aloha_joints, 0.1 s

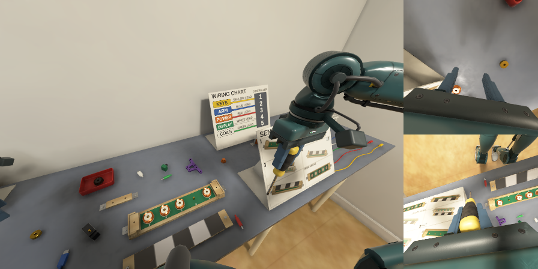R joints 128 66 -105 127 -66 96 -132, 330 -252 266, 1 1 -100, -23 97 1, 29. L joints 102 80 -115 75 -85 78 -48, 414 580 86, 0 0 -100, -67 -74 0, 56. Torso joints 420. Base. Head -8 34. Camera 117 -12 516, 82 -11 -56, -14 -99 0
[1.785, 1.393, -2.002, 1.314, -1.481, 1.367, -0.831, 0.51, 2.228, 1.150, -1.825, 2.219, -1.155, 1.678, -2.310, 0.26, 0.420, 0.000, 0.000, 0.000, -0.138, 0.600]

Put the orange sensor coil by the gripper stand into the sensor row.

[1.781, 1.472, -1.979, 1.229, -1.490, 1.399, -0.868, 0.51, 2.228, 1.150, -1.825, 2.219, -1.155, 1.678, -2.310, 0.00, 0.420, 0.000, 0.000, 0.000, -0.137, 0.599]
